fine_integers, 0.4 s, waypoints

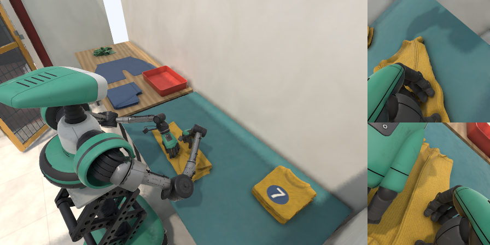R 523 -111 818, 0 0 -100, 27 96 0, 40, tips 15 20 124, 21 74 125, 4 74 125, -12 75 122, -27 76 109. L 391 -93 818, 0 0 -100, 16 99 -1, 27, tips 14 -26 124, 21 -69 125, 4 -68 125, -13 -63 122, -28 -66 109. Base. Camera -38 -705 1717, 50 56 -66, 73 -68 -2
52334,-11100,81793,-4245,-31118,-24,3955,1481,1956,12413,2053,7424,12526,363,7398,12546,-1213,7453,12207,-2733,7616,10901,39109,-9343,81826,-2479,-31275,81,2722,1428,-2626,12385,2088,-6939,12532,400,-6758,12473,-1262,-6348,12184,-2773,-6583,10930,0,0,0

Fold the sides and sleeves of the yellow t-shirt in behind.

52452,-11138,83873,-4249,-31103,8,4079,1416,1906,12413,2153,7426,12527,345,7530,12612,-1216,7438,12206,-2799,7660,10947,39017,-9301,83927,-2475,-31186,131,3629,1470,-2017,12390,2089,-7337,12536,402,-7361,12481,-1264,-7386,12186,-2773,-7595,10930,5,1,0
